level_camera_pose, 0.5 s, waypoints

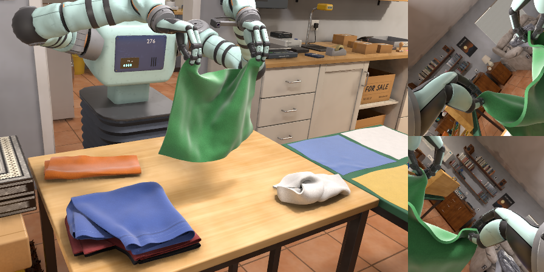R -16 169 865, 31 88 -36, 58 -47 -67, 0, tips 14 35 103, 19 49 105, 3 47 104. L 142 168 953, 15 88 -44, -29 47 84, 2, tips 13 -34 103, 17 -50 105, 3 -49 105. Base. Camera 1311, 2 37 93, 100 -6 0
R496542466531588464558453433000t500500500i500500500m500500500 L535542488515588456471547584002t500500500i500500500m500500500 B500500500

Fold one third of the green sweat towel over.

Rt500511495i498490496m500499499 L535541488515588456471547584000t502489496i499511496m501505498
